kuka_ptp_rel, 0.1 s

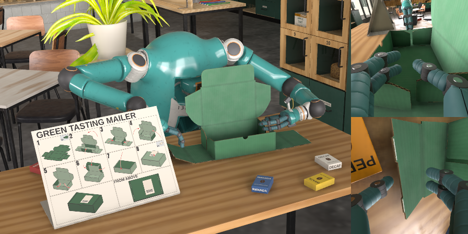R joints 73 94 -56 116 119 -54 -50, 442 -235 820, 2 56 -83, 18 81 56, 49, tips 0 -33 145, 12 33 146, -12 33 147. L joints 55 54 -23 83 138 -76 -2, 501 132 861, -15 -98 -14, -98 17 -13, 17, tips 0 14 143, 12 -21 146, -12 -19 145. Torso joints 374. Base. Camera 2121 -964 1608, -86 38 -34, 42 90 -5

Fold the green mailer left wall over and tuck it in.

R: PTP_REL {A1 -0.34, A2 -0.82, A3 0.48, A4 -0.10, A5 1.09, A6 1.08, A7 -0.32}
R: GRIP(50.1)
L: GRIP(26.3)
